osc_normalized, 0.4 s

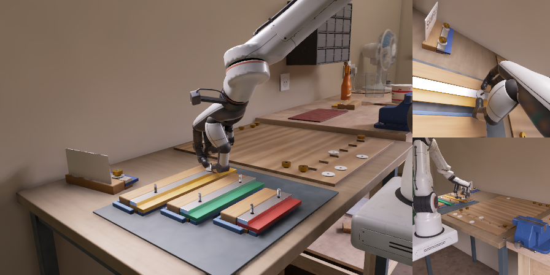R 523 249 29, 0 0 -100, 94 -34 0, 16, tips 24 40 155, 25 91 157, 9 64 89, -14 60 79, -31 60 72. Camera -38 858 317, 67 -71 -24, -73 -68 -4

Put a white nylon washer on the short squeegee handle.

[0.000, -0.002, 0.090, 0.000, 0.000, 0.000, 0.73, 0.000, 0.000, 0.000, -0.001, 0.007, 0.000, 0.000, -0.010, 0.047, 0.001, -0.015, 0.040, 0.000, -0.012, 0.028]
